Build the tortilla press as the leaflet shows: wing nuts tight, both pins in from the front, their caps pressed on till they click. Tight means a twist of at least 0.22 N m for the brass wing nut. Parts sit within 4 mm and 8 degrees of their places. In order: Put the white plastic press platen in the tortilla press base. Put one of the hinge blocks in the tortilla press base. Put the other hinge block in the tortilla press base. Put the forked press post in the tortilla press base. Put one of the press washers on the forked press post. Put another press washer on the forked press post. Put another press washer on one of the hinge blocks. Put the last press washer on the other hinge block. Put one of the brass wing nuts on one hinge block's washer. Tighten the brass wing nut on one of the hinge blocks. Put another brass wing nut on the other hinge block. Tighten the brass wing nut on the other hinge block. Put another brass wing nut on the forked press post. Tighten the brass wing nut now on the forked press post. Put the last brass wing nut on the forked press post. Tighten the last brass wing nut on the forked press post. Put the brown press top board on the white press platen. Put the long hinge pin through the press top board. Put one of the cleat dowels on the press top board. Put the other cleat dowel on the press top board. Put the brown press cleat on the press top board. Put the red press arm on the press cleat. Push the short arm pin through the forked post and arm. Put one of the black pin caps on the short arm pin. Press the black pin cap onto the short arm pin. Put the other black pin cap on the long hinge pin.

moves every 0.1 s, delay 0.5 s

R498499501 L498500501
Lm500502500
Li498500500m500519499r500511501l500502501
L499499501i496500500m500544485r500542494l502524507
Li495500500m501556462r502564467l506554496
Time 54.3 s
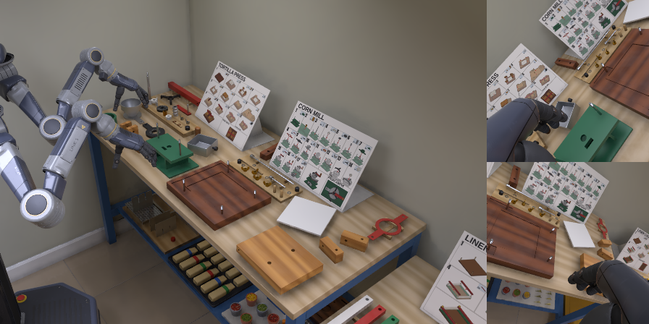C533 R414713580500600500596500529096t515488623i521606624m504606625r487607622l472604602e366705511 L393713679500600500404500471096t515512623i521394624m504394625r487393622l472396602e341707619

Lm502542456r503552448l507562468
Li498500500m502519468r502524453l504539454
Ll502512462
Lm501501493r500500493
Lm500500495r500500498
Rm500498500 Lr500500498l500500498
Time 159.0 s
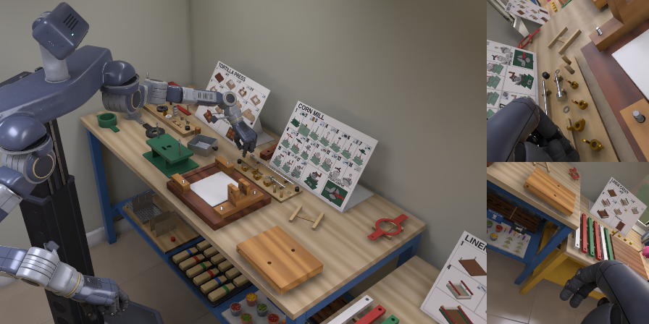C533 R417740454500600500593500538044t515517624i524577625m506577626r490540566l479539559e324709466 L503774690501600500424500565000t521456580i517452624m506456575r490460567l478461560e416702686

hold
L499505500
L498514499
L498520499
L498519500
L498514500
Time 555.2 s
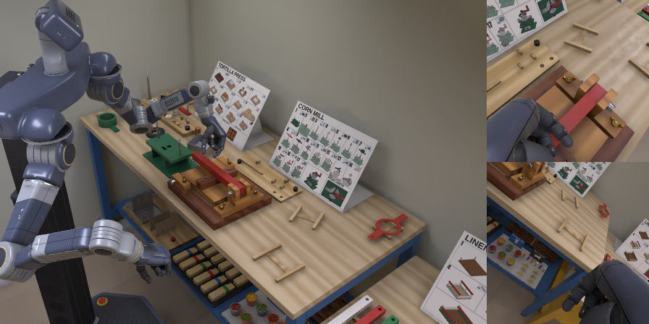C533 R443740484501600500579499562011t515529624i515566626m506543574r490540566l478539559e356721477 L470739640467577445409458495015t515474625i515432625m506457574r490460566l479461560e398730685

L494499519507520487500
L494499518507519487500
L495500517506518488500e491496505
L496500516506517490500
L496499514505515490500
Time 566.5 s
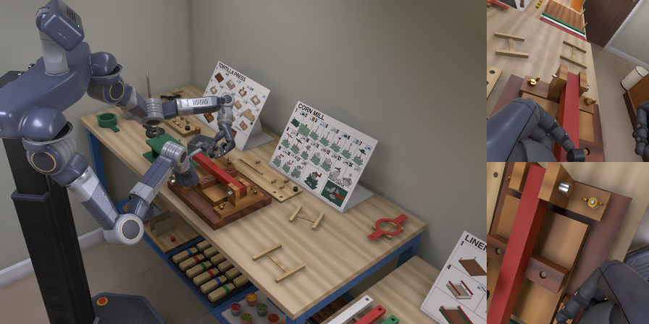C533 R453752627486539591540586470000t514538623i518549625m506544569r490541561l479540555e414735524 L474751655438551440423475558004t515466624i515439625m507455562r490458556l478458551e410723687

B519509468
B528513452
B535515442
B537516439
B535515443
Ri500502500 B528512454
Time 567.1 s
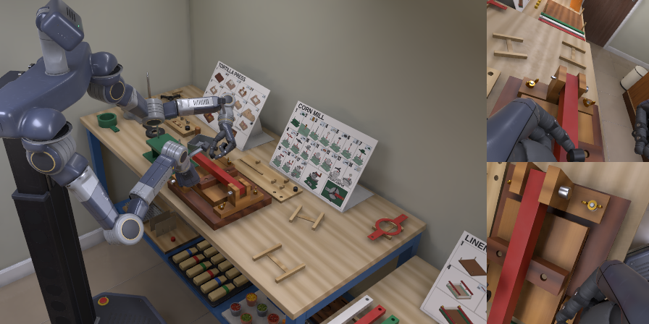C533 R456751625489539591540586468000t514538623i518549625m506544569r490541561l479540555e415735523 L477751652437551442424475561004t515466624i515439625m507455562r490458556l478458551e419723686

R493498499 B518508470
hold
Ri500502500
Ri500502500
Ri500502500
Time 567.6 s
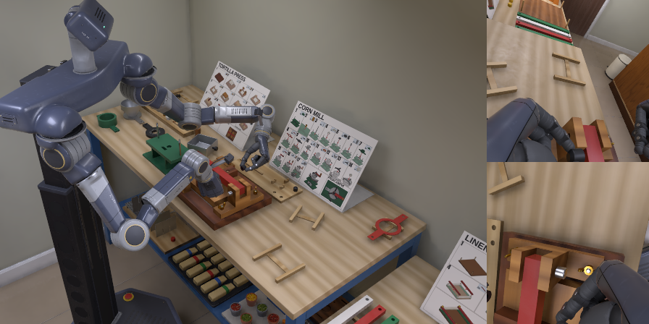C533 R483752608508539592531587461000t514538623i518549625m506544569r490541561l479540555e419735517 L509752630425551457439475575004t515466624i515439625m507455562r490458556l478458551e457723676

Ri500502500
Ri500502500
Ri500502500
Ri500502500
Ri500502500
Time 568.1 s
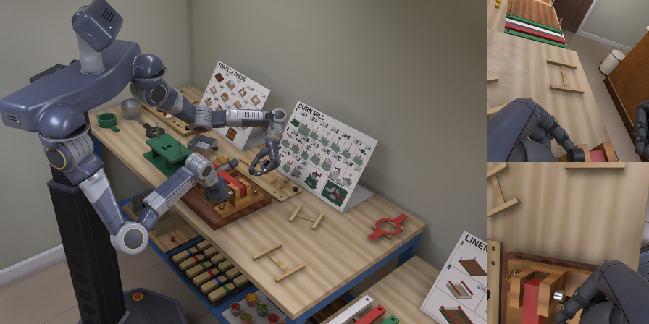C533 R484751605511539592531586460000t514538623i518549625m506544569r490541561l479540555e419735516 L511751626424551459442475577004t515466624i515439625m507455562r490458556l478458551e460723675

Ri500502500 L498499500
R499496499i500502500 L499499499
R500485499i500502500 L500496500t501484495i503517494r500499500
R499471500i500502500 L499498501
R498458500i500502500 L499515501
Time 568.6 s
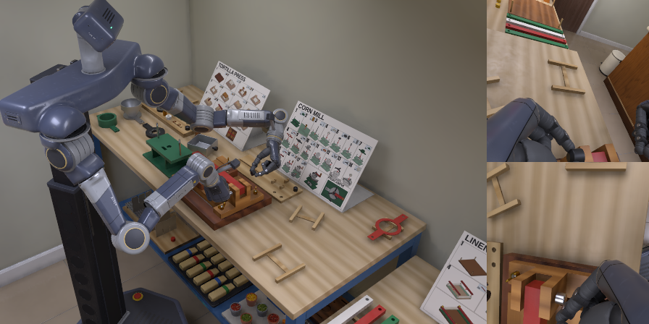C533 R486752604511539592530586460000t514538623i518549625m506544569r490541561l479540555e420735516 L513751625424551459442475577004t515466624i515439625m507455562r490458556l478458551e460723675

R498451500i500502500e526479499 L498531500501500500500
R499448500i500502500e528475499 L498532499
R499454500i500502500e524477501 L499523500
R498478500i500502500 L499511500
R498505500i500502500
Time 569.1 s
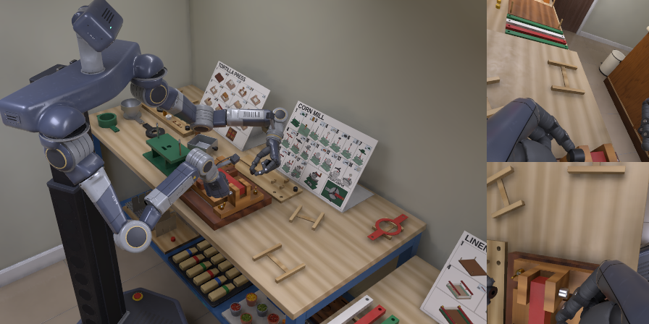C533 R486743604511539592530586460000t514538623i518549625m506544569r490541561l479540555e425731516 L513751626424551459442475577004t515466624i516439625m507455562r490457556l478458551e461723674

R498529499i500502500
R498545499i500502500
R499551499e474522498
R499551499e475519499
R499551499i500501500e476517501
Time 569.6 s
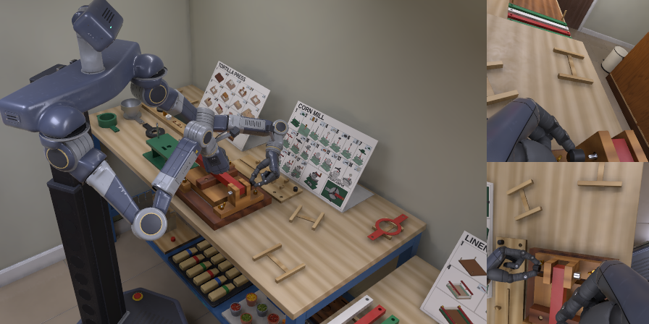C533 R485724605511539591530586460000t514538623i519549625m506544569r490541561l479540555e433724516 L513764626424551460442474577004t515466624i516439625m507455562r490457556l478458551e461725672

R498548500t501504499e478515503
R498538499e484511503
R498526499i500502500e490506502
R499513499i500502500
R499504499i500502500
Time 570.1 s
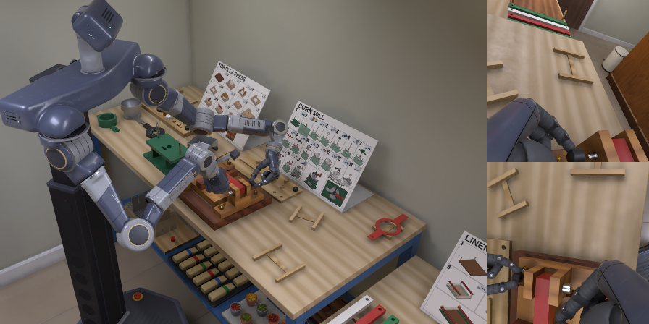C533 R485749605511538592531587460000t514538623i519549625m506544569r490541561l479540555e420735517 L513764626424551460442474577004t515466624i516439625m507455562r490457556l478458551e461725672

Ri500502500
Ri500502500
Ri500502500
R499500501t500504499i500502500 L496499499
R500500502i500502500 L494500498
